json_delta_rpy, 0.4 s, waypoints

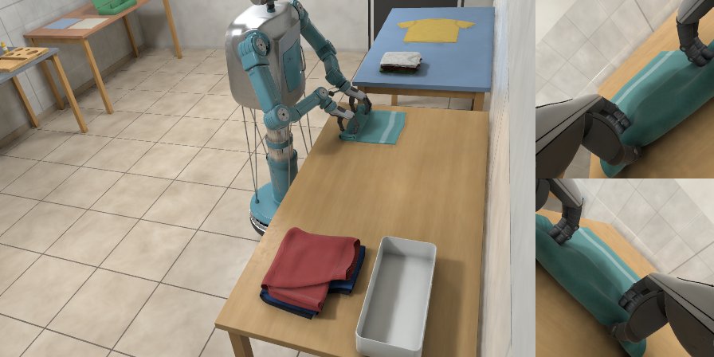R 407 -83 823, 14 0 -99, 99 1 14, 33, tips 15 22 125, 21 70 126, 4 70 125. L 416 101 823, 15 0 -99, -99 -1 -15, 35, tips 15 -20 125, 21 -72 125, 4 -69 124. Base. Camera 933 -1927 1971, -39 71 -58, 91 39 -13

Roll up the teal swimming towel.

{"right": {"position": {"x": 5.1, "y": -0.6, "z": -5.7}, "rotation": {"roll": -0.2, "pitch": -2.4, "yaw": 0.0}, "grip": 0.09, "thumb": {"thumb_x": 0.2, "thumb_y": 9.4, "thumb_z": -0.7}, "index": {"index_x": 0.0, "index_y": -9.2, "index_z": -0.9}, "middle": {"middle_x": 0.6, "middle_y": -7.7, "middle_z": 0.2}}, "left": {"position": {"x": 4.2, "y": 1.0, "z": -6.0}, "rotation": {"roll": 0.5, "pitch": -1.9, "yaw": -0.1}, "grip": 0.14, "thumb": {"thumb_x": 0.2, "thumb_y": -7.4, "thumb_z": 0.2}, "index": {"index_x": 0.0, "index_y": 5.5, "index_z": 1.1}, "middle": {"middle_x": 0.5, "middle_y": 5.4, "middle_z": 1.3}}, "base": {"forward": 0.1, "left": -0.1, "turn_left": 0.0}}
